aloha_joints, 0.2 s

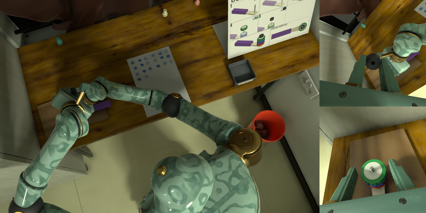R joints 74 -8 -52 48 -125 63 -56, 645 162 66, 23 76 -61, 96 -29 -1, 59. L joints 113 33 -68 107 -145 107 139, 581 95 337, 68 -21 -70, -73 -28 -63, 25. Torso joints 250. Base. Camera 167 58 1223, 22 -17 -96, -63 -78 0
[1.965, 0.575, -1.191, 1.859, -2.539, 1.870, 2.428, 0.23, 1.297, -0.134, -0.905, 0.842, -2.182, 1.103, -0.970, 0.53, 0.250, 0.000, 0.000, 0.000]

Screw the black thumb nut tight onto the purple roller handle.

[1.965, 0.575, -1.191, 1.859, -2.539, 1.870, 2.428, 0.13, 1.296, -0.133, -0.904, 0.843, -2.182, 1.102, -0.970, 0.61, 0.250, 0.000, 0.000, 0.000]
